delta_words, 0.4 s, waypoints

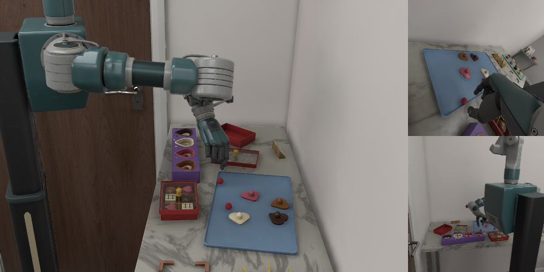R 53 640 1195, 0 100 -1, 48 -1 -88, 18, tips 15 24 124, 15 70 126, 6 44 74, -10 40 66, -21 39 60. Base. Camera 716, 1 42 91, 100 -1 0

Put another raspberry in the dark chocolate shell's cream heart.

R right 1 down 13 near 4 cw 16 open 1t500500500i500500500m500500500r500500500l500500499 B500499500
